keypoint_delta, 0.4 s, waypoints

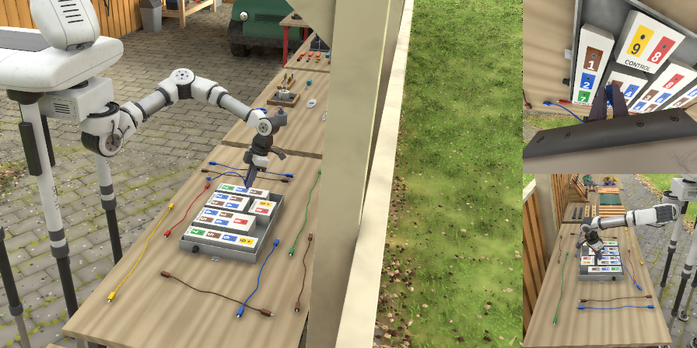R -28 912 1588, -29 95 -9, 29 0 -96, 12. Base. Camera 1026, 1 48 88, 100 -2 0

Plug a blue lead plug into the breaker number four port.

R494511471453473452453473476 B500500500
